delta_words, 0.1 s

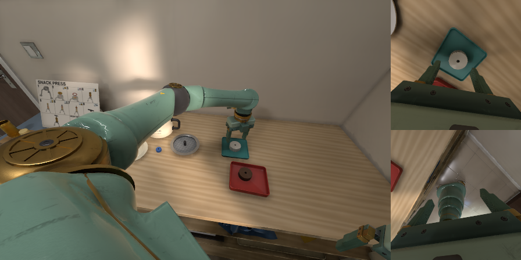R 348 387 26, 0 100 0, 67 0 -74, 110. L 193 501 499, -1 100 -1, 97 1 23, 72. Base. Head 48 42. Camera 577, 0 67 74, 100 0 0

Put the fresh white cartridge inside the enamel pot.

R right 0 L right 2 down 10 away 1 B500500500 E499500
